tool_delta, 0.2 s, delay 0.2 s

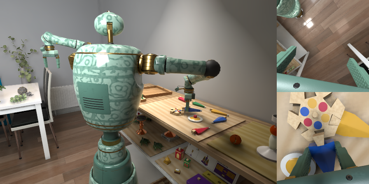R 351 458 1135, 0 100 1, 30 0 96, 49. L -669 173 1310, 0 100 0, -94 0 33, 110. Base. Camera 1372, 0 28 96, 100 0 0

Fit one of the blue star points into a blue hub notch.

R500501503500500500489 L500500500 B500500500
